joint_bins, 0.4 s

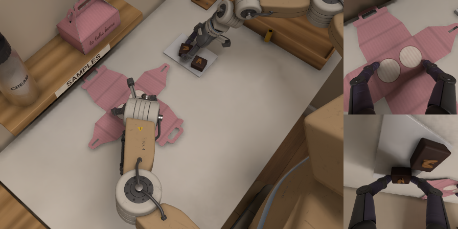R joints 100 31 -105 71 -51 0 16, 611 -240 33, 45 22 -86, -44 90 0, 41, tips 0 -28 146, 0 29 147. L joints 93 3 -99 59 -51 -14 -152, 607 29 17, 51 -26 -82, -45 -89 0, 100, tips 0 59 146, 0 -58 147. Torso joints 377. Base. Camera 185 349 1003, 28 -34 -90, -75 -66 2

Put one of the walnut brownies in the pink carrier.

128 128 128 127 128 128 128 48 128 129 128 128 127 128 127 133 129 143 126 121 135 202 128 128 128 128 128 128 128 128 128 128
